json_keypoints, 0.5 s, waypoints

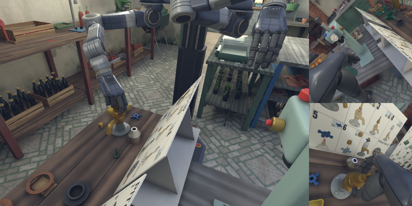R 543 -137 126, -1 0 -100, 46 89 0, 44, tips 15 17 124, 24 76 125, 6 77 125, -10 40 66, -21 38 59. L 422 292 374, 0 0 -100, -100 0 0, 96, tips 15 12 123, 21 -106 124, 4 -106 125, -13 -107 122, -28 -104 102. Base. Camera 1022 224 546, -76 -32 -56, -41 91 4
{"right": {"points": [544.2, -137.8, 246.3, 528.8, -166.0, 126.3, 558.0, -109.0, 126.2], "thumb": [15.1, 17.2, 123.9], "index": [23.7, 76.1, 125.0], "middle": [6.0, 76.6, 124.8], "ring": [-9.6, 39.9, 65.9], "little": [-21.2, 38.5, 59.1]}, "left": {"points": [421.8, 291.7, 494.1, 363.5, 291.9, 374.2, 479.5, 292.0, 374.0], "thumb": [15.1, 12.0, 123.1], "index": [21.1, -105.7, 124.2], "middle": [4.0, -106.2, 125.3], "ring": [-12.5, -106.9, 121.5], "little": [-28.1, -104.4, 102.2]}, "base": [0.0, 0.0, 0.000]}

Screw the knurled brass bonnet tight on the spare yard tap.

{"right": {"points": [542.9, -138.1, 245.5, 557.7, -167.1, 125.6, 528.6, -109.5, 125.4], "thumb": [15.3, 17.3, 123.9], "index": [23.7, 76.3, 125.0], "middle": [6.0, 76.4, 124.7], "ring": [-9.7, 39.9, 65.5], "little": [-20.5, 38.6, 58.8]}, "left": {"points": [422.1, 292.2, 494.4, 363.8, 292.5, 374.5, 479.8, 292.5, 374.2]}, "base": [-0.1, 0.0, 0.000]}
